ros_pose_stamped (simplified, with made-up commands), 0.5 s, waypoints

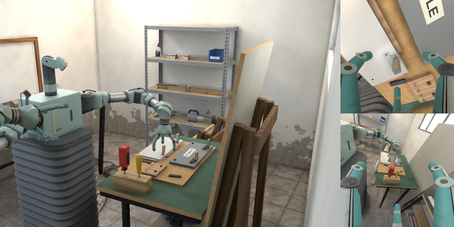R 374 -300 462, 19 94 -29, 95 -25 -17, 142, tips 0 -82 147, 71 41 147, -71 41 147. L 462 435 91, -4 2 -100, 100 6 -4, 120, tips 0 68 147, 59 -34 147, -59 -34 147. Base. Camera 1343 -1160 859, -44 85 -29, 88 47 1
right_pose: {position: {x: 0.3745, y: -0.3003, z: 0.4623}, orientation: {x: -0.665, y: -0.452, z: -0.426, w: 0.415}}
right_gripper: {position: 0.1421}
right_thumb: {thumb_x: 0.0000, thumb_y: -0.0818, thumb_z: 0.1467}
right_index: {index_x: 0.0707, index_y: 0.0408, index_z: 0.1467}
right_middle: {middle_x: -0.0707, middle_y: 0.0408, middle_z: 0.1467}
left_pose: {position: {x: 0.4621, y: 0.4349, z: 0.0914}, orientation: {x: -0.684, y: -0.729, z: 0.010, w: 0.022}}
left_gripper: {position: 0.1203}
left_thumb: {thumb_x: 0.0000, thumb_y: 0.0684, thumb_z: 0.1468}
left_index: {index_x: 0.0591, index_y: -0.0341, index_z: 0.1469}
left_middle: {middle_x: -0.0587, middle_y: -0.0337, middle_z: 0.1467}
base: {forward: 0.0000, left: 0.0000, turn_left: 0.000}

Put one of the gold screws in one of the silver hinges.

right_pose: {position: {x: 0.3742, y: -0.3003, z: 0.4623}, orientation: {x: -0.665, y: -0.452, z: -0.426, w: 0.415}}
left_pose: {position: {x: 0.4655, y: 0.3770, z: 0.0926}, orientation: {x: -0.666, y: -0.733, z: -0.121, w: -0.072}}
left_gripper: {position: 0.0856}
left_thumb: {thumb_x: 0.0000, thumb_y: 0.0556, thumb_z: 0.1467}
left_index: {index_x: 0.0408, index_y: -0.0232, index_z: 0.1468}
left_middle: {middle_x: -0.0395, middle_y: -0.0227, middle_z: 0.1461}
base: {forward: 0.0001, left: -0.0002, turn_left: 0.000}
